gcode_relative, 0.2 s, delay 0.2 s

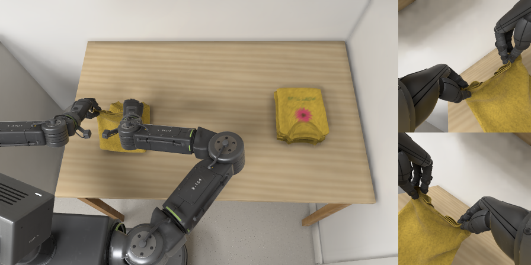R 529 -49 968, 30 21 -93, 95 7 32, 0, tips 8 39 104, 18 42 105, 3 53 105, -10 46 101, -23 42 92. L 526 67 967, 29 -21 -93, -95 6 -31, 2, tips 12 -34 104, 17 -47 107, 4 -51 104, -10 -42 101, -23 -44 91. Base. Camera 28 -361 1952, 40 6 -91, 6 -100 -4

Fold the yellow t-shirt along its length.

T1 G91 G1 X10.4 Y0.3 Z-8.5 A-0.3 B3.8 C0.0 S0.0
T2 G91 G1 X10.5 Y0.2 Z-9.1 A0.1 B4.1 C0.0 S0.0
T2 M100 (thumb) 1.0 -6.3 -5.5
T2 M100 (index) -0.5 3.9 -2.5
T2 M100 (middle) -0.1 2.2 -1.6
T2 M100 (ring) 0.5 1.1 -0.6
